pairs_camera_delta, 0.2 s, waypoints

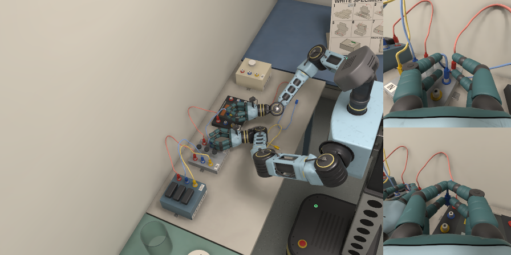R 178 -72 1970, -99 6 14, 4 -78 63, 0, tips 19 -3 129, 19 6 130, -19 11 131, -19 -10 131. L 98 58 1933, -99 10 11, 0 -78 63, 17, tips 19 16 131, 19 -17 131, -19 -17 131, -19 17 131. Base. Camera 1615, -13 -62 -77

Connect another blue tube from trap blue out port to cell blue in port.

R: position x=-1 y=+0 z=+1 rotation rx=-0.6 ry=+0.2 rz=-0.4 thumb thumb_x=+0 thumb_y=+27 thumb_z=-20 index index_x=+0 index_y=-40 index_z=-37 middle middle_x=+0 middle_y=-45 middle_z=-38 ring ring_x=+0 ring_y=+44 ring_z=-38 | L: position x=+1 y=+0 z=+1 rotation rx=-0.2 ry=-0.1 rz=+0.2 grip=+1 thumb thumb_x=+0 thumb_y=+1 thumb_z=+0 index index_x=+0 index_y=+0 index_z=+0 middle middle_x=+0 middle_y=+0 middle_z=-1 ring ring_x=+0 ring_y=+0 ring_z=+0 | base forward=+0 left=+0 turn_left=+0.0
